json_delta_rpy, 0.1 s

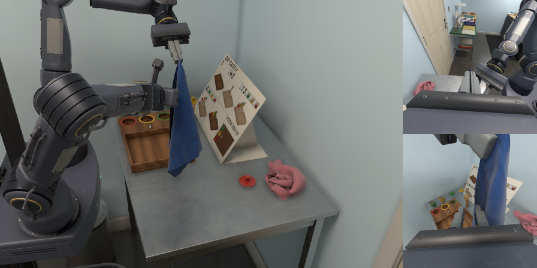R 420 105 338, 42 81 -41, 89 -46 0, 26. L 445 96 455, 13 -88 -45, -99 -14 0, 2. Base. Camera 323 -946 900, 15 81 -56, 98 -17 2

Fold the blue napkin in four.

{"right": {"position": {"x": -1.5, "y": -1.5, "z": -12.2}, "rotation": {"roll": 0.2, "pitch": 0.1, "yaw": 1.1}}, "left": {"position": {"x": 0.2, "y": -0.4, "z": 0.0}, "grip": 0.00}}
